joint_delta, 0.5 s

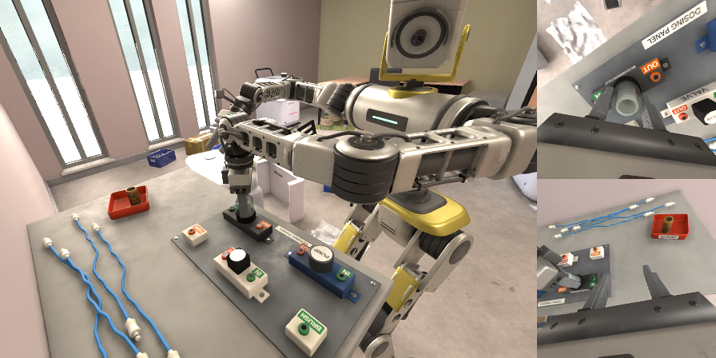R joints 128 88 -121 126 -101 46 21, 465 -293 170, 71 31 -64, 40 -92 0, 56. L joints 89 -5 -87 67 88 -92 -130, 452 -93 69, 0 0 -100, 38 92 0, 46. Torso joints 375. Base. Camera 593 416 426, -34 -81 -47, -91 40 -4

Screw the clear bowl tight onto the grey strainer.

L500500500504500500488527 B500500500
